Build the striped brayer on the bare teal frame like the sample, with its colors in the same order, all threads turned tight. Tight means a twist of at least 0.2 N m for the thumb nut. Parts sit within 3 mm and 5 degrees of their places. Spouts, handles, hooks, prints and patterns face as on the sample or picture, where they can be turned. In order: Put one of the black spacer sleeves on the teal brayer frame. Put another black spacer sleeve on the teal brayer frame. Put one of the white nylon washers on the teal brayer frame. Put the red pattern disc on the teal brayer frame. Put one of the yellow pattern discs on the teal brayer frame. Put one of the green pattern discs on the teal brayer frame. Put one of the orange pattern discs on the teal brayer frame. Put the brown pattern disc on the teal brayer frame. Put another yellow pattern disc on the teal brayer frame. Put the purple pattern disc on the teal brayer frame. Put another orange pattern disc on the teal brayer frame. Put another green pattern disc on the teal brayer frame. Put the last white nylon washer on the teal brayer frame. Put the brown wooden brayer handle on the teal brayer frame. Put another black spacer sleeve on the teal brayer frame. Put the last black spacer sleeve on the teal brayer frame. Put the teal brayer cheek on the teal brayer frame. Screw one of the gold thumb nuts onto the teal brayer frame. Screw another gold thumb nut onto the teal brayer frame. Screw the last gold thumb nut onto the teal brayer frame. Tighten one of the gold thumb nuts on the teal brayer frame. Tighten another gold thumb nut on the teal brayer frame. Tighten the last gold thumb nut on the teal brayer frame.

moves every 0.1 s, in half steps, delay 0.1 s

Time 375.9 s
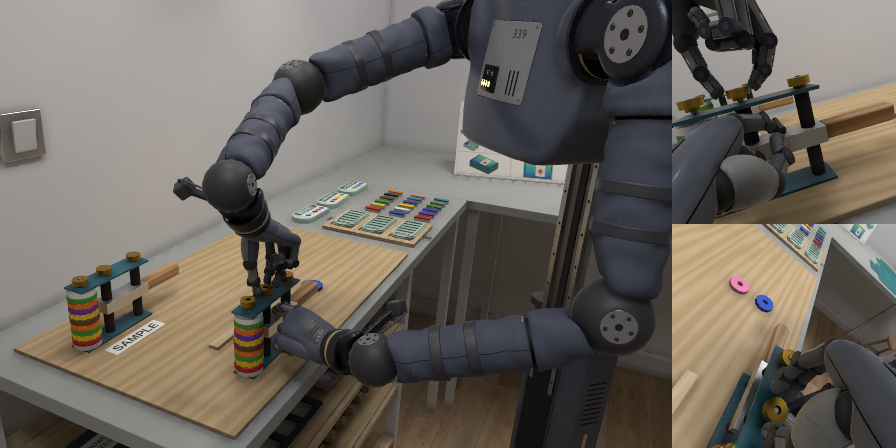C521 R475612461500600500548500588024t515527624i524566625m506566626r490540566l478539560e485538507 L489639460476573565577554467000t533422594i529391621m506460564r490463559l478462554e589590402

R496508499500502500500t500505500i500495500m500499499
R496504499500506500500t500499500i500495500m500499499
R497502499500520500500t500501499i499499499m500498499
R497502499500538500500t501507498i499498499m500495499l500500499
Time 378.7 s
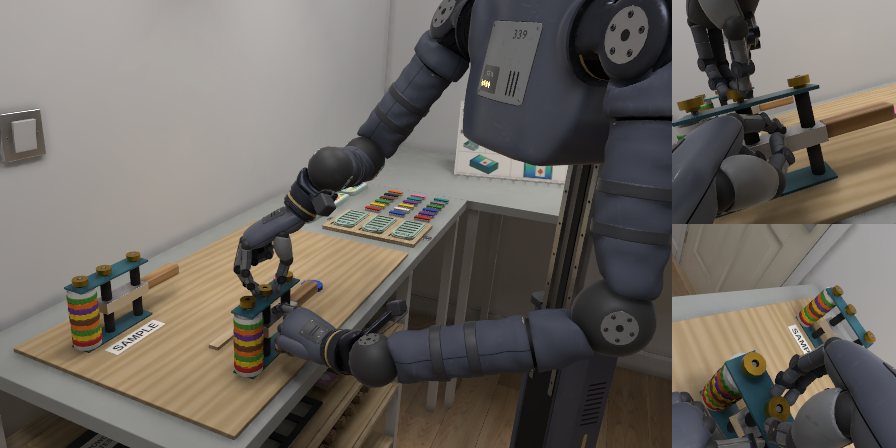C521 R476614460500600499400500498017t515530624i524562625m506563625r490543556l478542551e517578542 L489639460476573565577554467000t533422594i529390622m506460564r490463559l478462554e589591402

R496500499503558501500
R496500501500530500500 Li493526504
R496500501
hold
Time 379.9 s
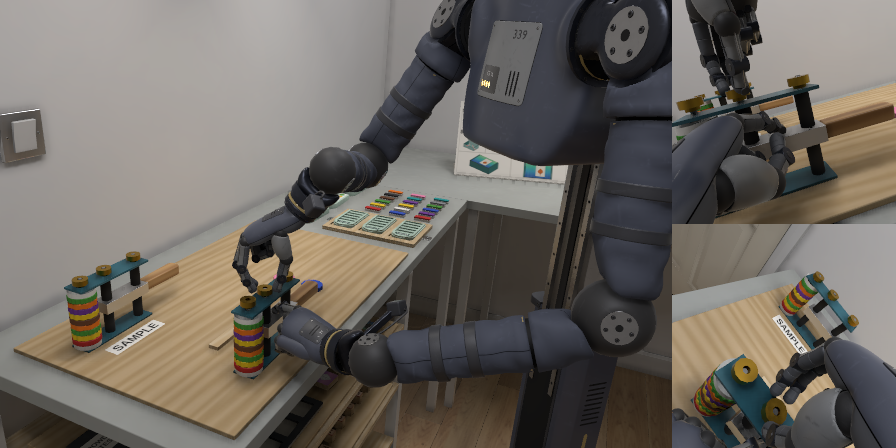C521 R475613460500600500400500506024t515526625i524564625m506565625r490543556l478542551e518580536 L489639460477573565577554467000t533422594i529390621m506460564r490463559l478462554e589591402

R500502500499390498500r500499503l501497504
R500502500499390498500r500498506l500499504
R499502498499390498500l500500503
R497502499499398498500r500500504l500500503 Li494527506
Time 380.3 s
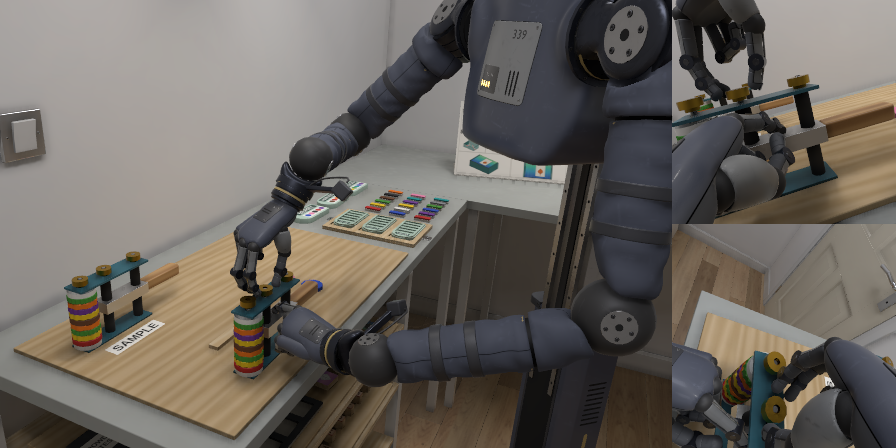C521 R475613461500600501432501427029t515524624i524568625m506568625r490541561l478540555e510568555 L489639460476573565577554467000t533422594i529390621m506460564r490463559l478462554e589591402

R497500499497406499500r500500502e443424518
R497500499497412499500r500500502l500500502e442426499 Li493526506
R496500501499414498500r500500502e443430482
R496502501499412498500r500500502l501500501
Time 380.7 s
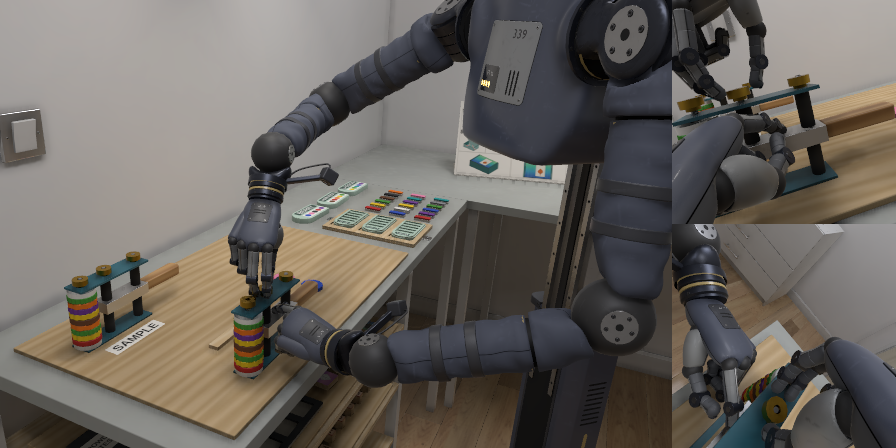C521 R476613461499600501493501400029t515524624i524568625m506568625r490540565l478540558e498553560 L489639460476573565577554467000t533422594i529390622m506460564r490463559l478462554e589590402

R496502499499410498500
R497502497499406498500e471494436 Li493526505
R497500497499400498500l500499501
R497500499499394498500
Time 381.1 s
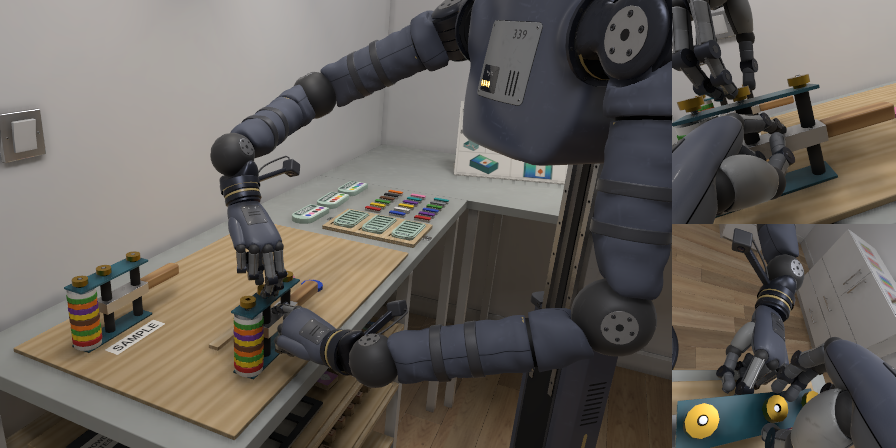C521 R475613461499600500557501418029t515524624i524568625m506568625r490540566l479540559e491547550 L489639460476573565577555467000t533422594i529390622m506460564r490463559l478462554e589591402

R497502499500392500500 Li493526505
R497502499502392499500e480482395
R497502499502390499500
R496502499503390501500
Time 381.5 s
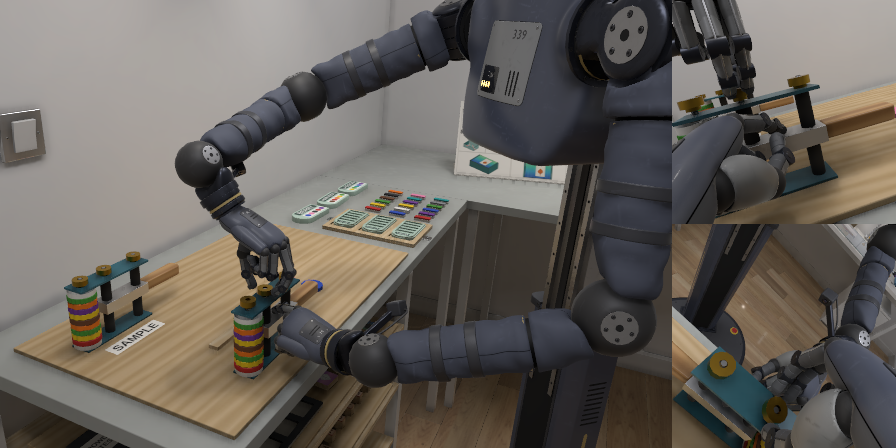C521 R476613460500600499598500482029t515524624i524568625m506568625r490540566l479539560e486546530 L489639460476573565577555467000t533422594i529390622m506460564r490463559l478462554e589591402

R496502499503390501500e499478413
R496502499501392502500
R496502501501392502500 Li493526504
R496502501503392501500e502476457
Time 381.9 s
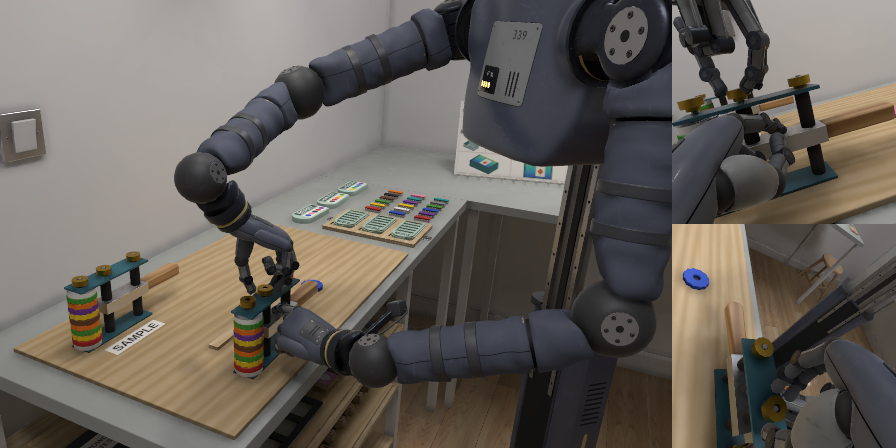C521 R475613460500600499582500558029t515524624i524568625m506568625r490540566l479539560e485541512 L489639460476573565577555467000t533422594i529390622m506460564r490463559l478462554e589591402

R496502499503422501500
R497502499502464499500
R498502501500492500500
hold
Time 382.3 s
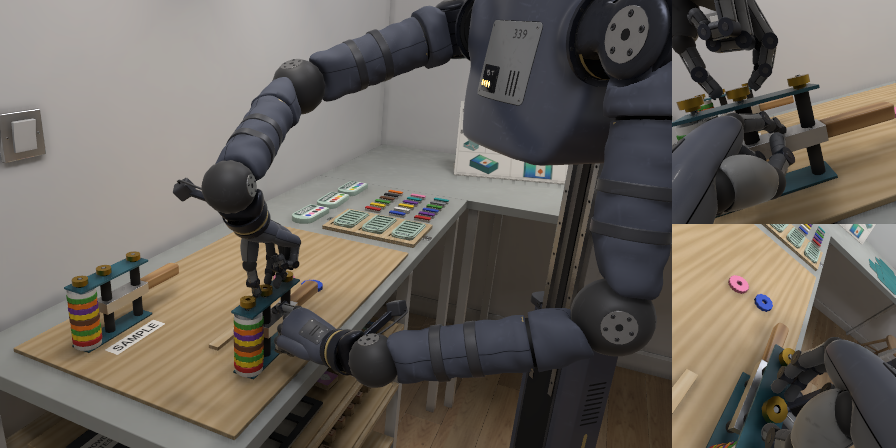C521 R475612460500600500548500588029t515524624i524568625m506568625r490540566l479539560e485538506 L489639460477573565577554467000t533422594i529390621m506460564r490463559l478462554e588590402

Li492526505
Ri500499500m500498500
R496506499t500504500i500495500m500495500
R496510499 Li493526505
R496510499500502500500i500495500m500495500
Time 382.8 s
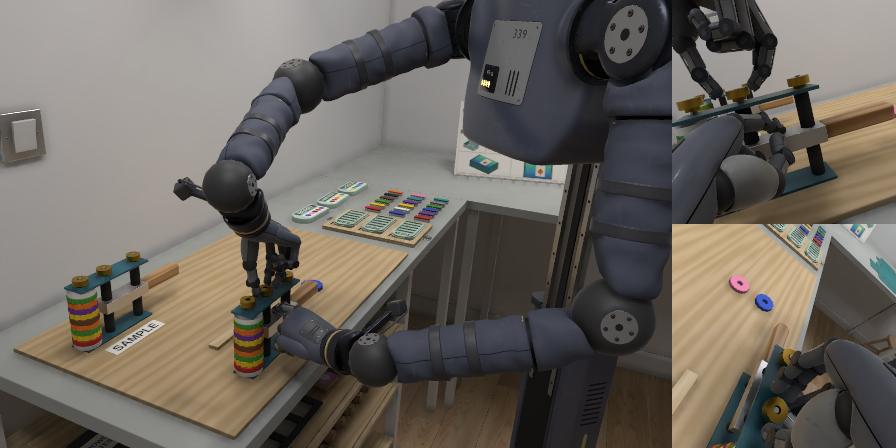C521 R475613461500600500548500588027t515525624i524567625m506566625r490540566l479539560e485538506 L489639460476573565577554467000t533422594i528390621m506460564r490463559l478462554e589590402

R497504497500504500500t500503501i500495500m500499500
R497502497500514500500t500498501i500497500
R497502499500528500500t500503499i499498499m500497498r500500499l500500499
R496502499499558498500t501508497i499496498m500494498r500500497l501500498 Li493526506
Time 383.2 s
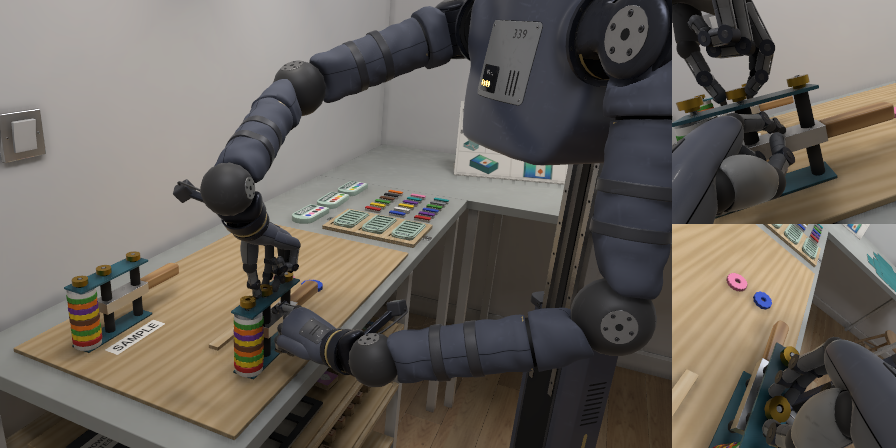C521 R475614460500600500552500585021t515528625i525563626m506564626r490540566l479539560e485539506 L489639460476573565577554467000t533422594i528390621m506460564r490463559l478462554e589590402

R497502497499590498500l501500497e499514532
R497502499500608500500t501506499r500500497
R496502499498612501500t501507499i499495499m500495498r500500497l501500497
R496502499498612501500r500500497
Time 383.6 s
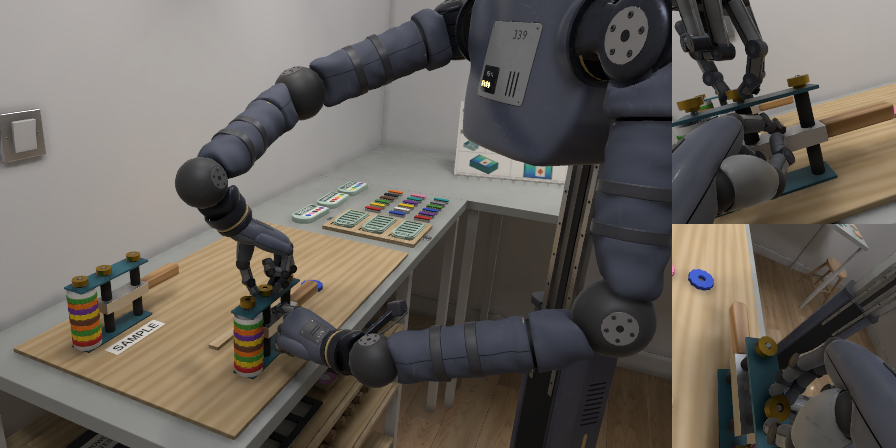C521 R475614460500600501590500543019t515529624i524563625m506563625r490540563l479539557e485542512 L489639460476573565577555467000t533422594i529390621m506460564r490463559l478462554e589591402

R496502499500612500500t500507498r500500497l501500498e504516596
R496502499499612498500t500508498i498494498m500494498r500500497l500500498
R496502499497612499500t500510497i498493498l500500498
R496502499498614501500t501511497m500493497r499501497l500501498e523510608 Li494526505
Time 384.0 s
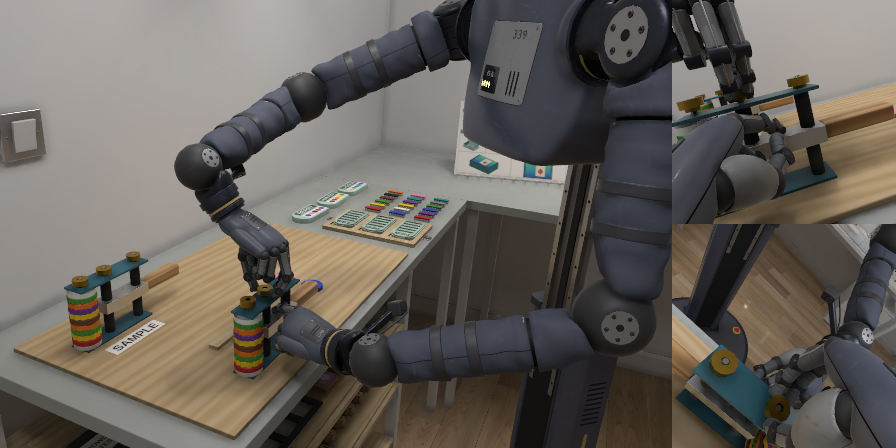C521 R475614460500600501593500463019t515529624i524563625m506563625r491540560l480539554e486546532 L489639460476573565577555467000t533422594i528390622m506460564r490463559l478462554e589591402

R496502499500614500500
R496502499500606500500l500501499
R496502499498594501500t500511497r500501499l500501499
R497502499498588501500e534522549
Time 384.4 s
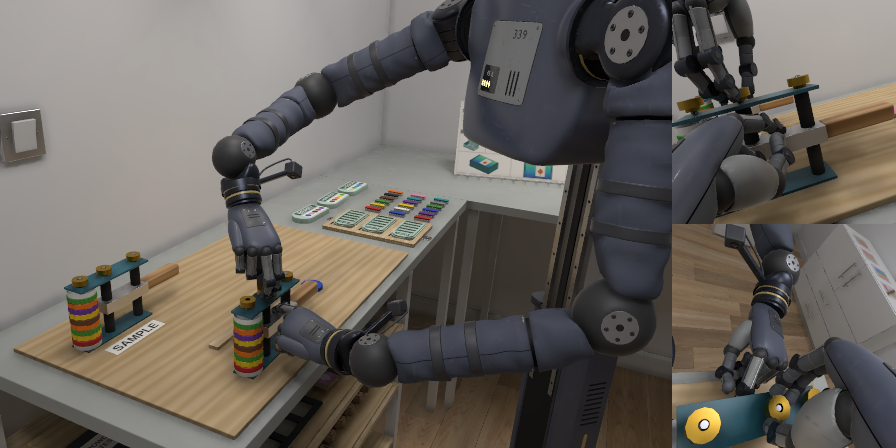C521 R475614461500600501537501407018t516529624i524563625m507563625r490541557l479540552e491548552 L489639460476573565577554467000t533422594i529390622m506460564r490463559l478462554e589591402

R497502497500588500500t500509497i499494498m499494498r500501499l500501499e554558534
R497500497500590500500t500507498i499496498m499496498r500501499e573588515
R495500498500596500500t501508498e579592496 Li493526504
R494500500500604500500i500497499r500501499l500501500
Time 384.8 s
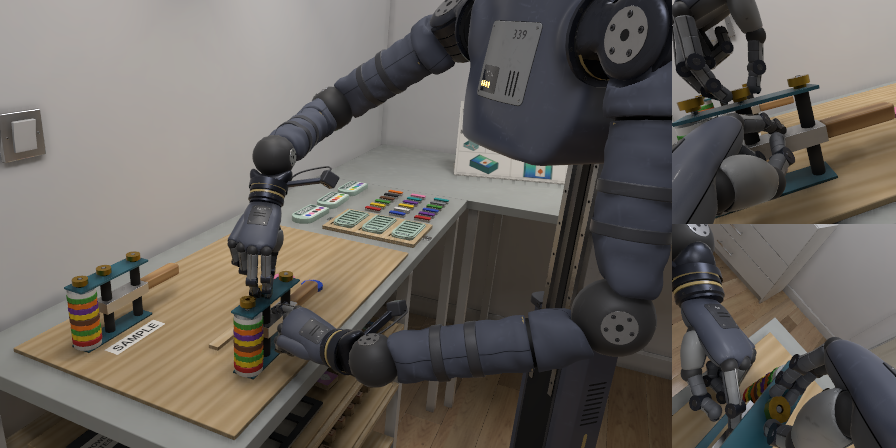C521 R476614460500600500474501404019t514528624i524562625m506562625r490542556l478541551e502558560 L489639460476573565577554467000t533422594i529390622m506460564r490463559l478462554e589591402

R494500500501608502500t502511497i500495499m500495498
R496502499501612502500t501512497m500494498
R495502498501614502500i499495499
R495500498503614501500t501513496i498494498
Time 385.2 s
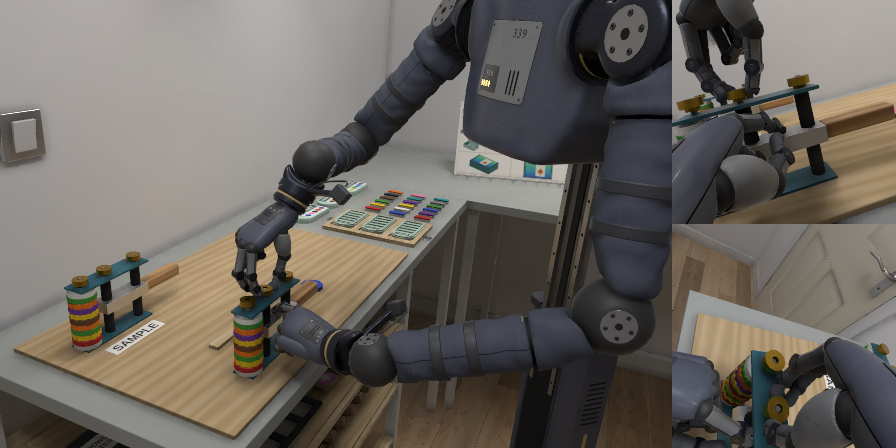C521 R475614461501600499414500450018t515528624i524562625m506562624r490543556l478542551e516575551 L489639460476573565577554467000t533422594i529390621m506460564r490463559l478462554e588590402

R496500499502602499500t501514496e531540396
R497500499502580499500
R497500499502550499500e498504446
R497500499502522499500 Li493527505
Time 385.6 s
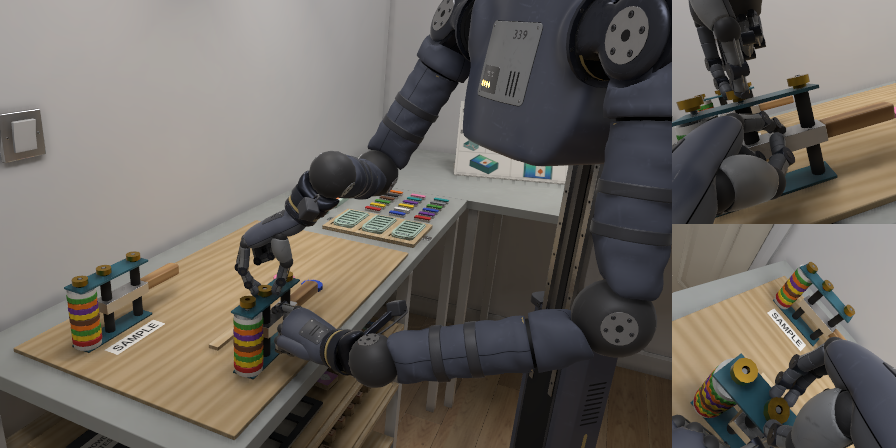C521 R475614460500600499402500520018t514528624i523561625m506562625r490543556l478542551e524584531 L489639460477573565577554467000t533422594i529390621m506460564r490463559l478462554e589591402

Rt502509498i500497500m500496499
R496500499502500499500t502511498m500495499
Rt502509498
Rt502510498m500496498 Li494527506
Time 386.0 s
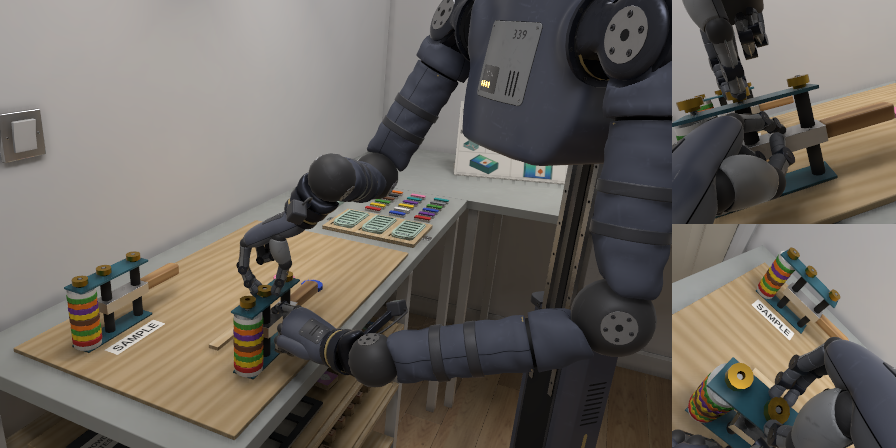C521 R475614460500600500404500529019t514528624i524561625m506562625r490543556l478542551e523584528 L489639460476573565577554467000t533422594i529390621m506460564r490463559l478462554e589591402

Rt501505499i500499499m500498499
R498502501500498500500t500501500i500501500m500501500 Li493527506
R498500501500488500500t500499500i500502500m500502500
R497496499500472500500t500497500i500503500m500503500
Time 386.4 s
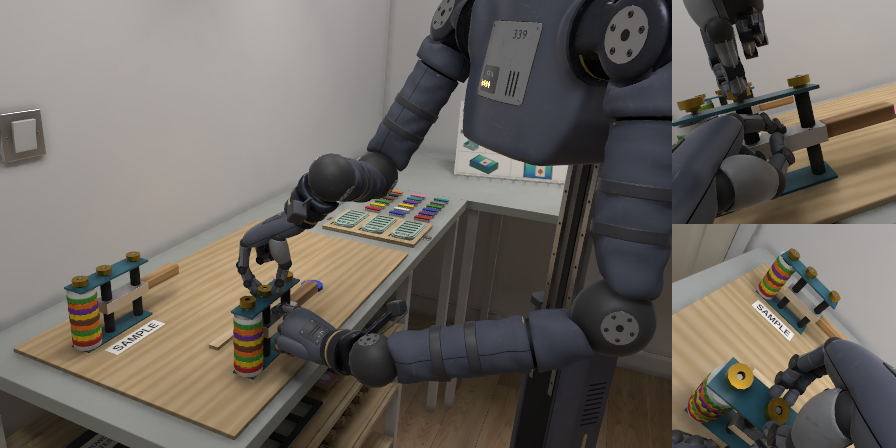C521 R475614460500600500404500528020t514527625i524562625m506563625r490543556l478542551e523584528 L489639460476573565577554467000t533422594i529390621m506460564r490463559l478462554e589591402

R496496499500448500500t500496500i500504500m500504500
R496500501500418500500e470470585 Li493527505
R496502501499398498500t501500500i500505500m500503500r500499504l501498502
R499502503499392498500m500502500l500499503
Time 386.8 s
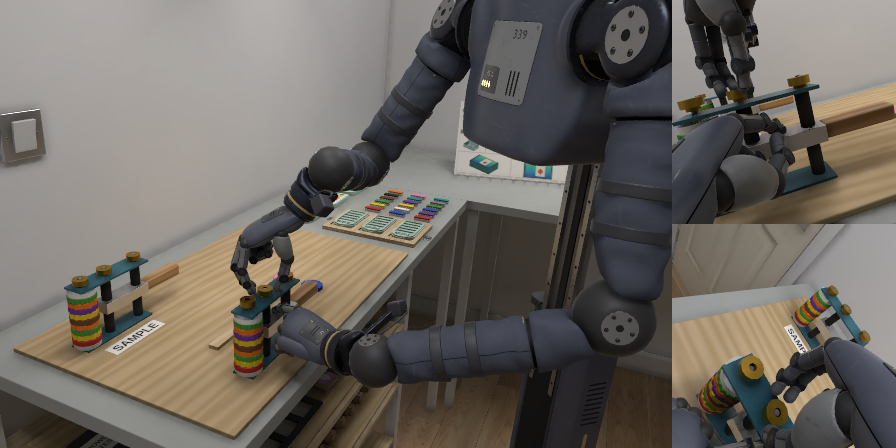C521 R475613460499600501402500482028t514523624i524566625m506567625r490543556l478542551e519580539 L489639460476573565577554467000t533422594i529390621m506460564r490463559l478462554e589591402

R498500501499392498500r500498507l501498506
R499502498499390498500r500499504l500499504
R497502499499394498500
R496500501497402499500r500500502l500500502
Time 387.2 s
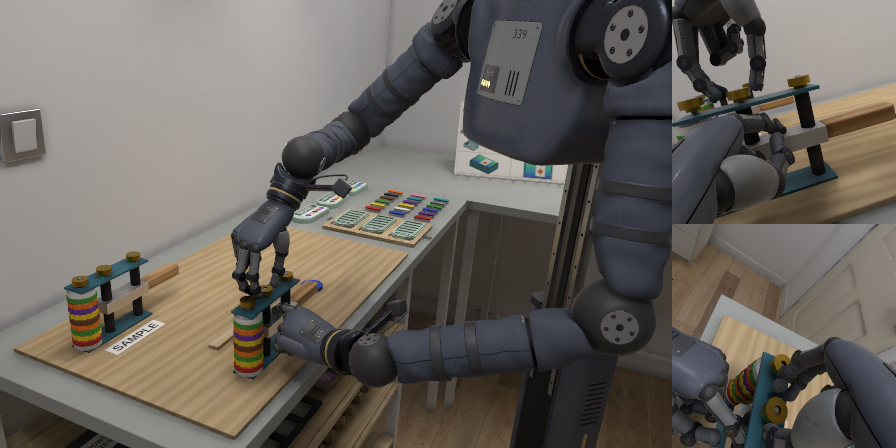C521 R475613460500600501444501417029t515524624i524569625m506569625r490541562l478540557e510568556 L489639460476573565577555467000t533422594i529390622m506460564r490463559l478462554e589591402

R496500499497408499500e443432505
R497502499499412498500r500500502e436428486
R496502499499414498500r500500502l500500501e443440469 Li493526504
R494500500499408498500
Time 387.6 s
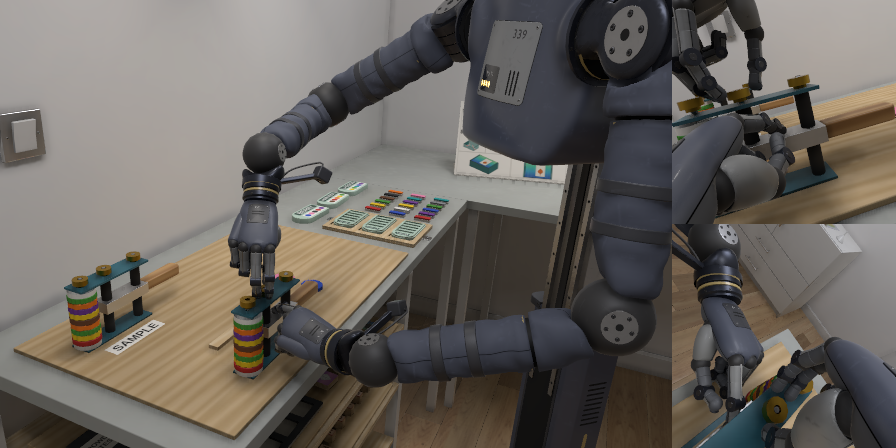C521 R475613460499600501507501400029t515524624i524569625m506569625r490541565l478540558e498553558 L489639460476573565577555467000t533422594i529390622m506460564r490463559l478462554e589591402

R496500499499402498500
R497500499499396498500 Li493525505
R499502498500392500500l501499501
R497502497500392500500
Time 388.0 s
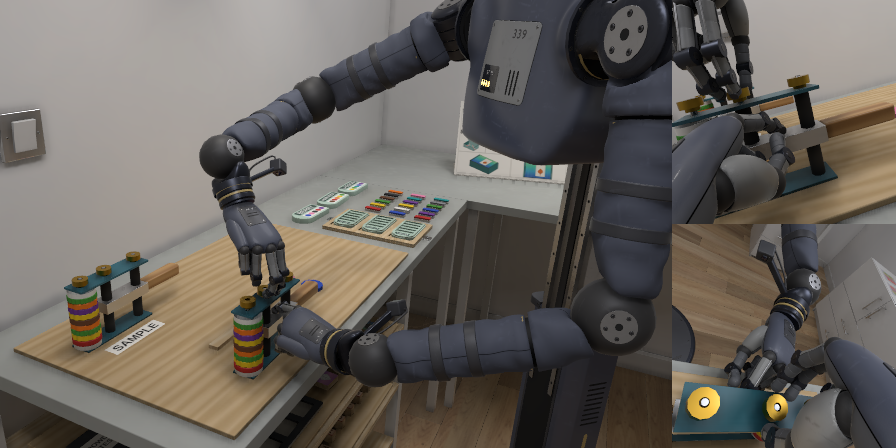C521 R475613461500600500571500430029t515524624i524569625m506569625r490541566l478540559e490549546 L489639460476573565577554467000t533422594i529390621m506460564r490463559l478462554e589590402

R497502497502392499500e475476392
R497500499502390499500
R496500501503390501500
R498502501503390501500
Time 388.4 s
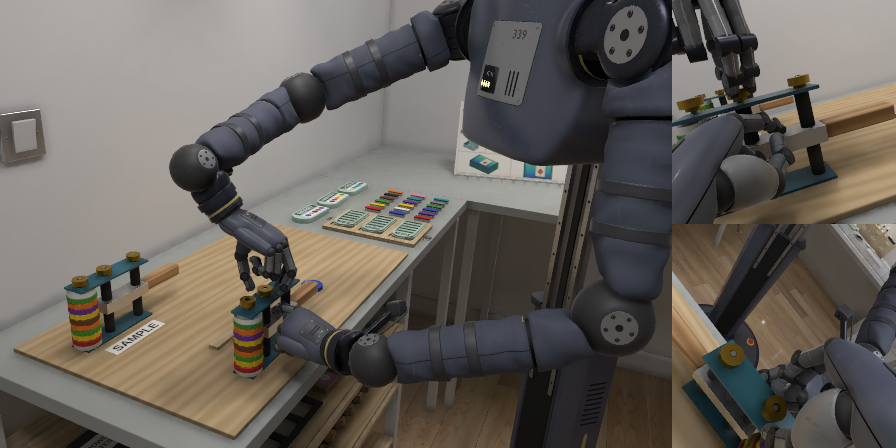C521 R475613460500600499600500501029t515524624i524569625m506569625r490540566l479539560e485545525 L489639460476573565577554467000t533422594i529390621m506460564r490463559l478462554e589591402

R498502501503390501500
R496502499503392501500e502478440
R496502499501392502500
R496502499500414500500e494470472
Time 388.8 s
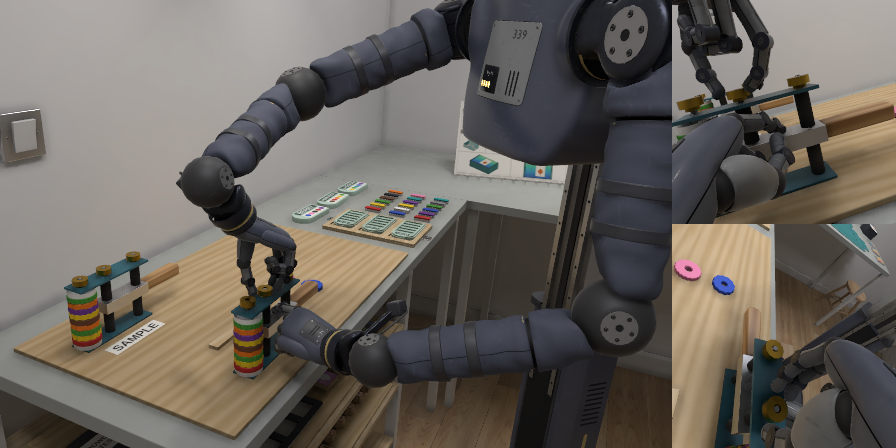C521 R475613460500600500569500572029t515524624i524569625m506569625r490540566l479539560e485542509 L489639460476573565577554467000t533422594i529390621m506460564r490463559l478462554e589591402

R498502501502456499500
R496502501
Li493526506
hold
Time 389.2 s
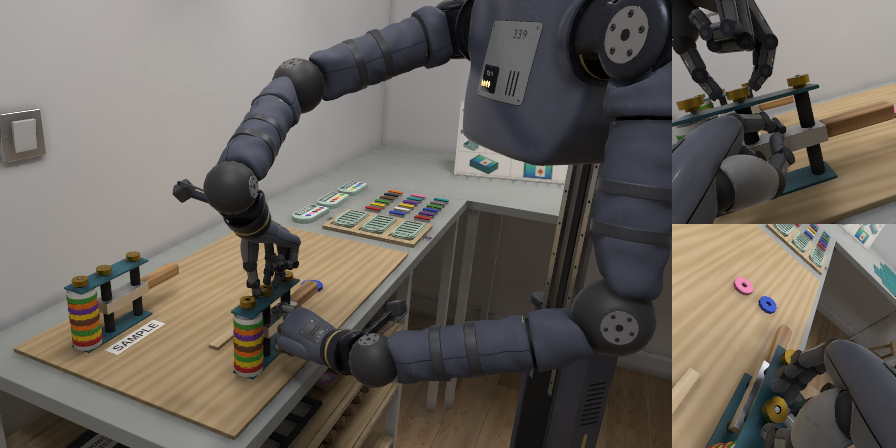C521 R475613460500600500545500589029t515524624i524569625m506569625r490540566l479539560e485538506 L489639460476573565577554467000t533422594i529390621m506460564r490463559l478462554e589591402

R497504499t500505500i499495500m500495500
R497508499
R496508499500502500500t500505500i500495500m500495500
R496506499500504500500t500505500i500495500m500500499
R497504499500512500500t500499500i500495500
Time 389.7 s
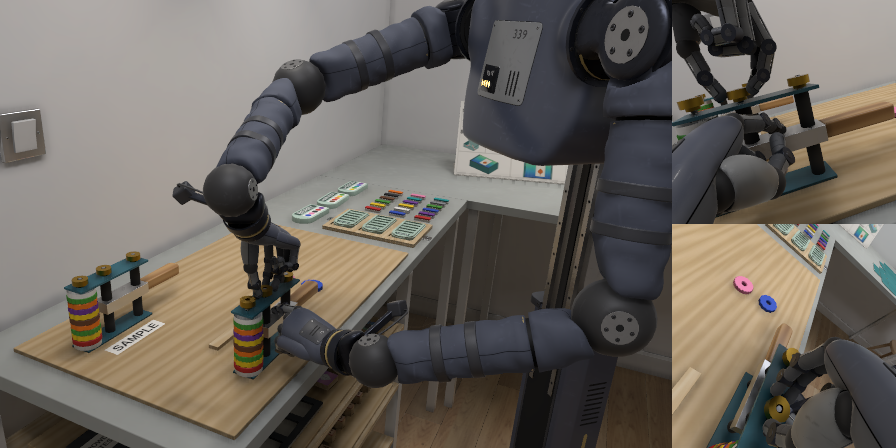C521 R475614460500600500546500589021t515529625i524564625m506565626r490540566l479539560e485538505 L489639460476573565577554467000t533422594i529390621m506460564r490463559l478462554e589591402

R497502499500524500500t500501500i500499500m500498500
R496502499498548501500t500507498i499498499m500495499r500500499l500500499 Li493526505
R497502499498580501500t501512497i499496498m500493498r500500497l500500497
R497502499499600498500t501510497i499495498l501500497e498516541
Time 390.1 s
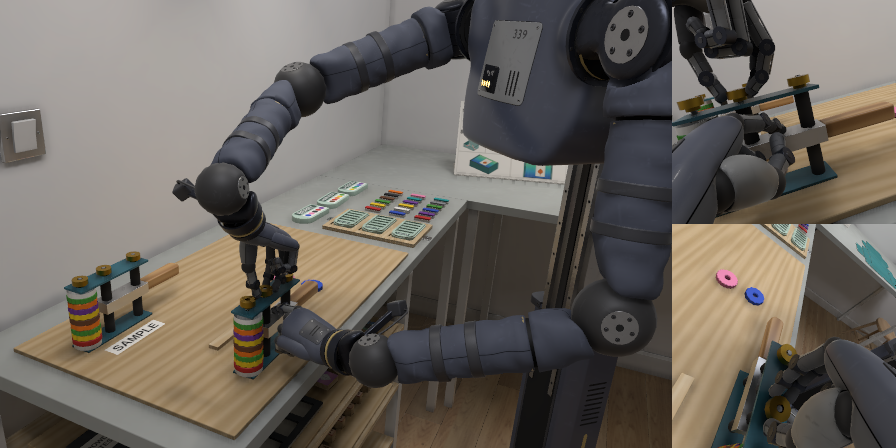C521 R475614460499600500562500579019t515530625i524563626m506565626r490540566l479539560e485540507 L489639460476573565577554467000t533422594i529390621m506460564r490463559l478462554e589591402

R497502499499604498500r500500497 Li493527505
R497502499498606501500r500500497l501501497
R497502499498606501500
R496502499499606498500r500500497l500500498e505516594 Li493526504
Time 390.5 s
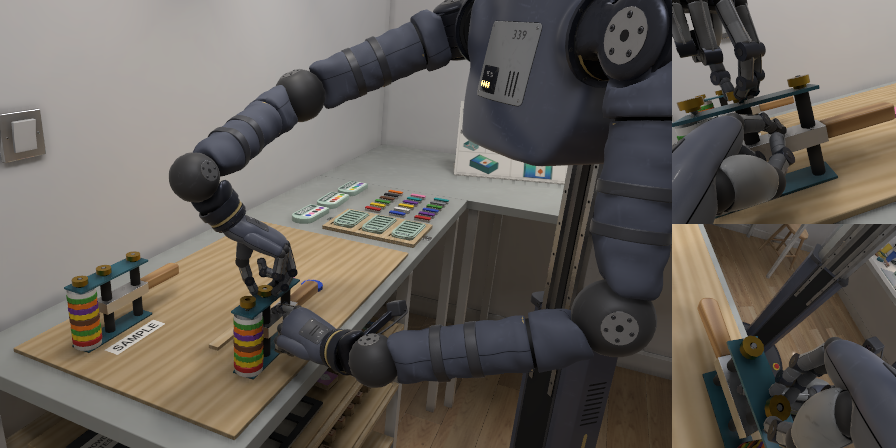C521 R475614460499600500599501515018t515531624i524563625m506564625r490540562l479539556e485544518 L489639460476573565577555467000t533422594i529390622m506460564r490463559l478462554e589591402

R496502499499606498500r500500497l500500498
R497502497500606500500t500510497i499494498m500494498l500500498
R497502497498606501500t500511497i498493498m500493498r499501498l500501498e523508600
R495502498498604501500t500512496r499501498
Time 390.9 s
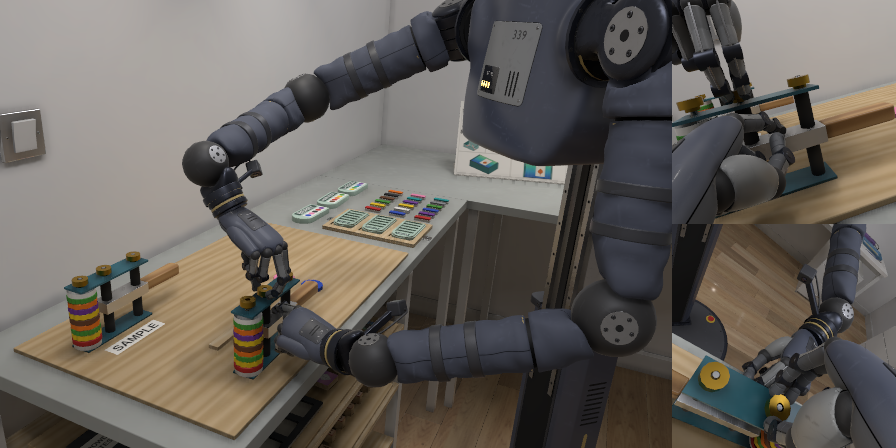C521 R475614461500600501581501441018t516531624i524563625m506564625r491540559l479540553e487547539 L489639460476573565577555467000t533422594i528391621m506460564r490463559l478462554e589591402

R495500498498598501500t500513496l500501499
R495502498500592500500m500493497r500501499l500501499 Li494526505
R495502498497588499500e536524547
R495502498497584499500r500502499l500501499e542540534
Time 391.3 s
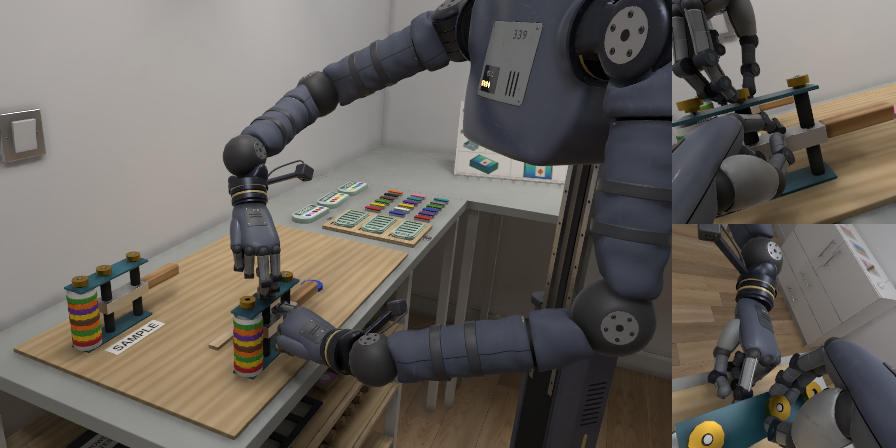C521 R475614461500600501522501403017t516531624i524563625m506564625r490541557l478541551e492547555 L489639460476573565577554467000t533422594i528390621m506460564r490463559l478462554e589591402

R495502498500584500500 Li494526505
R495502498500584500500
R493500498500588500500
R493500498500596500500t500512497i499495499m500494498
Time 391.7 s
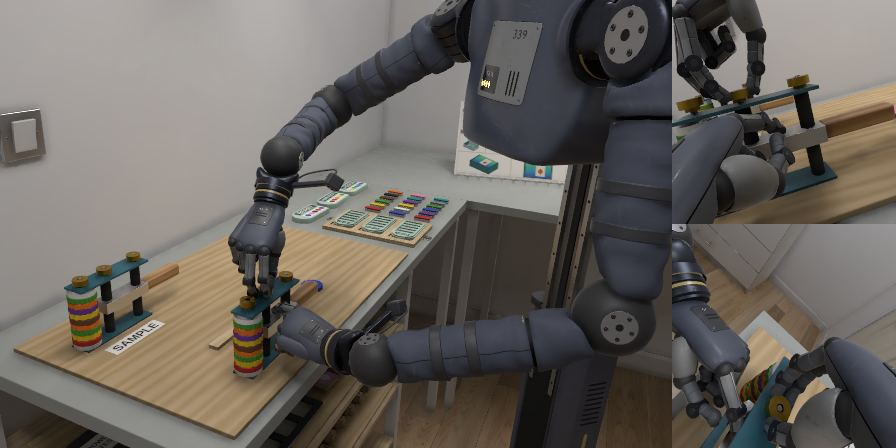C521 R476614460500600500463500407017t515531624i524562625m506564625r490543556l478542551e501556560 L489639460476573565577554467000t533422594i529390621m506460564r490463559l478462554e589591402

R493500498501604502500t501514496i499494498 Li494525506
R493500498501606502500
R493500498500608500500
R493500498502608499500e533554401
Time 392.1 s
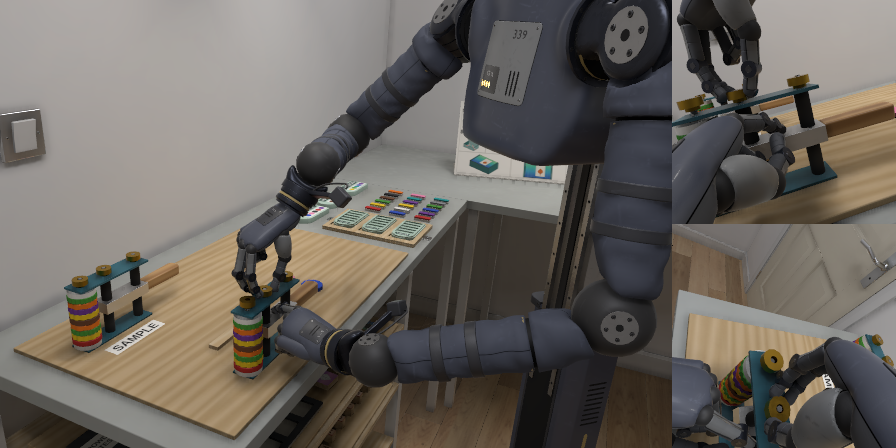C521 R476614460500600499410500455018t515530624i524562625m507563625r490543556l478542551e510571552 L489639460476573564577554467000t533422594i529390621m506460564r490463559l478462554e589591402

R494500500503604501500
R494500500503586501500
R496500499502562499500
R496500501502532499500
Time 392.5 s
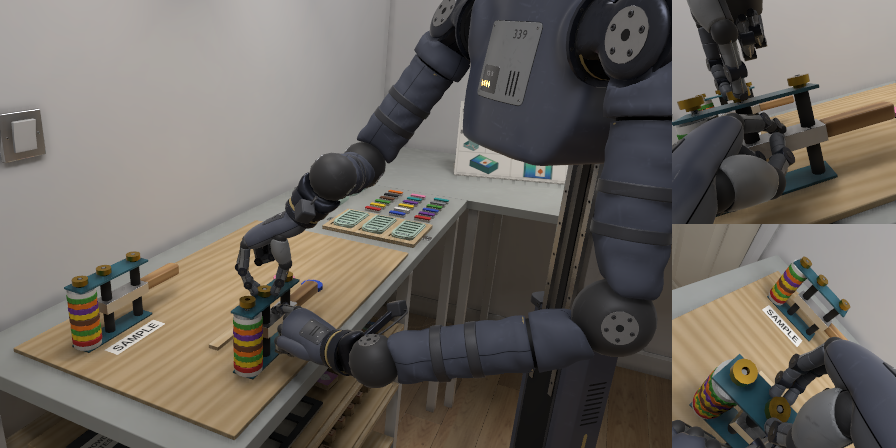C521 R475614460500600499403500526017t514530624i524561625m507563625r490543556l478542551e517580532 L489639460476573565577554467000t533422594i529389621m506460564r490463559l478462554e589591402

hold
R494500502502502499500t502510498i499497500m499495498 Li493526505
Rt502511497i499497499
Rt502513497i499496499m500494498
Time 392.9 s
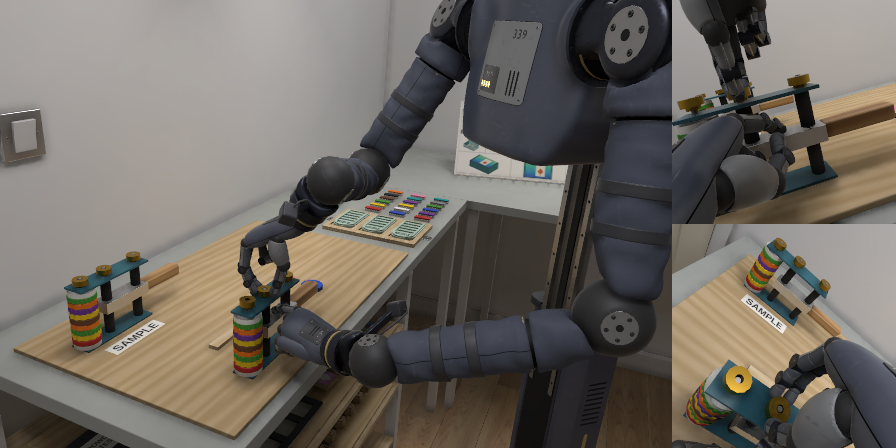C521 R475614460500600500408500540018t514530624i524562625m506563625r490543556l478542551e519581527 L489639460476573565577554467000t533422594i529389621m506460564r490463559l478462554e589591402

Rt501510497i499497499m500496498 Li493526505
R496500499500496500500t500503500i500499500m500499500
R496500499500492500500t500499500i500501500m500501500
R496498501502478499500t500498500i500503500m500503500e485490522
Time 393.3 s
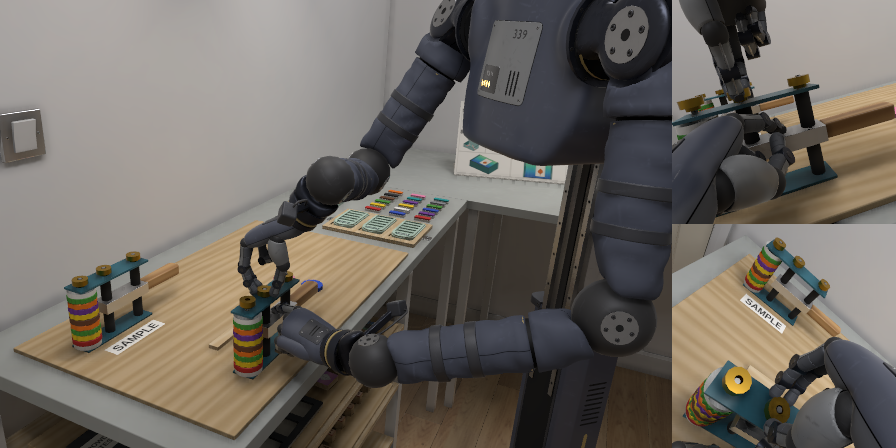C521 R475614460500600500408500539019t514529625i524562625m506563625r490543556l478542551e519581527 L489639460476573565577554467000t533422594i529390621m506460564r490463559l478462554e589591402

R496496501502460499500t500497500i500504500m500504500
R496498499502428499500t500497500i500505500m500504500
R498500501499402498500t500497499
R499502503499390498500e463446606
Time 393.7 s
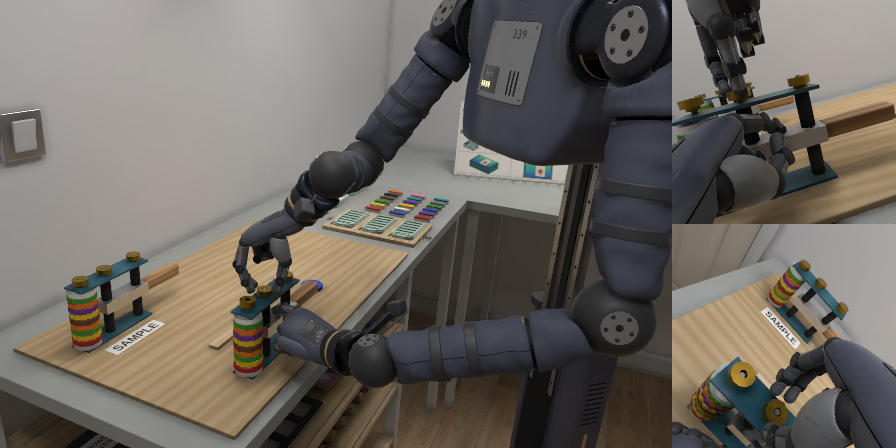C521 R475613460499600500401499510027t515525625i524566625m506567625r490543556l478542551e515578536 L489639460476573565577554467000t533422594i529390621m506460564r490463559l478462554e589591402

R498502501499388498500t500499500i500501500
R497502499499388498500t500501500i500501500r500499502l500499501 Li493526504
R499502498499390498500r500498506l501498505
R498502501499400498500r500499504l500498504e449424537
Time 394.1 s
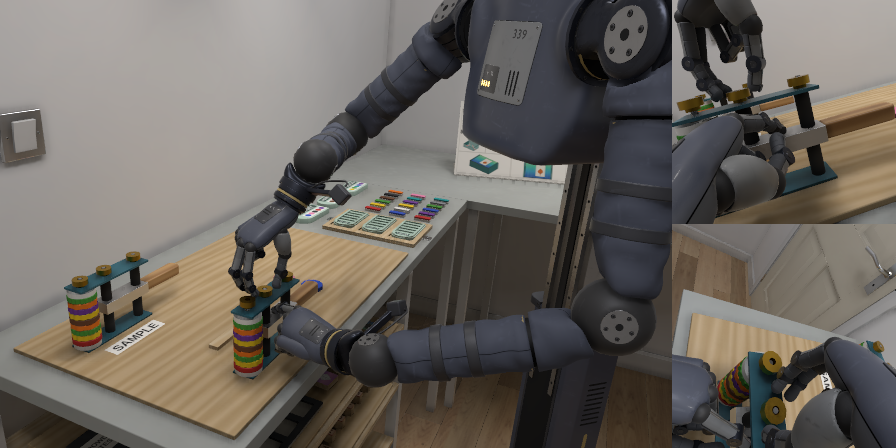C521 R475613460500600501424501435030t514523624i524568625m506568625r490543556l478542551e507566555 L489639460476573565577555467000t533422594i529390621m506460564r490463559l478462554e589591402

R498502501497408499500r500497504l501499506e445422517
R496502499497414499500r500498504 Li493527505
R496502499499416498500m501501500l501500504
R496502499501418497500
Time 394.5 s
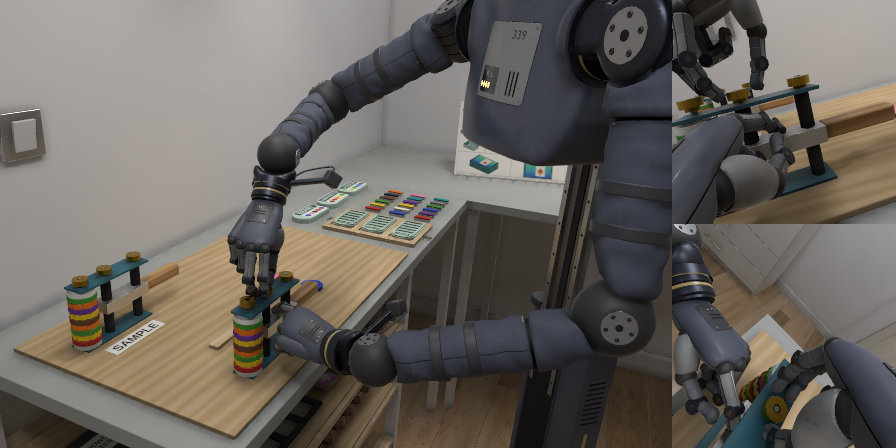C521 R475613461499600501483500402029t515524624i524569625m506568625r490539563l479539557e497551560 L489639460476573565577554467000t533422594i529391621m506460564r490463559l478462554e589591402

R497500497499414498500m501502500r500501501
R497500497499406498500m500501500r500501501
R497500499499400498500r500501501
R497502499500394500500
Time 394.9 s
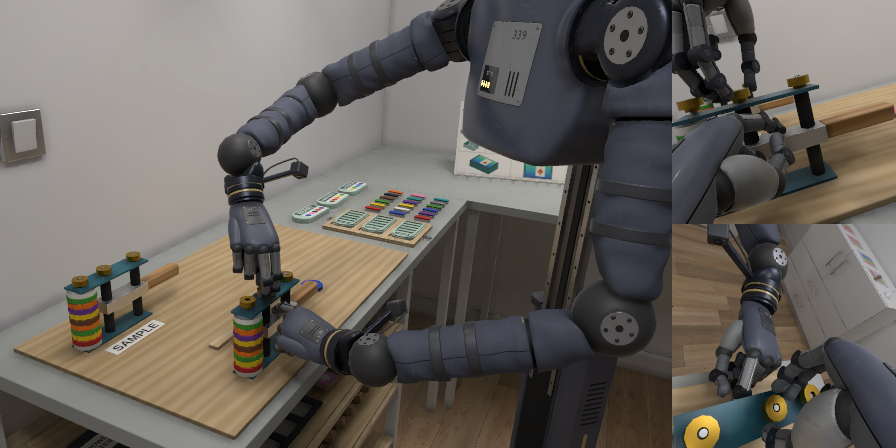C521 R475613461500600501544501410030t515524624i524569625m507569625r490540565l479539559e491548551 L489639460476573565577554467000t533422594i529390621m506460564r490463559l478462554e589591402

R497502499500390500500r500500501
R499502498500388500500
R499500498502388499500e483472391
R497500499503388501500 Li493527506
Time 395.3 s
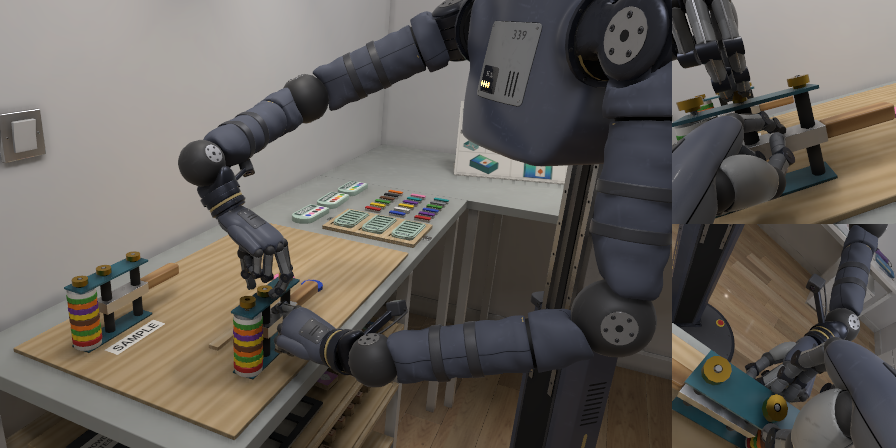C521 R475613460500600499595500468030t515524624i524569625m506569625r490540566l479539560e486547531 L489639460476573565577554467000t533422594i529390621m506460564r490463559l478462554e589591402

R496502499503388501500e495470406
R496504501503388501500
R494502502501388502500
R496502501500388500500e501478455
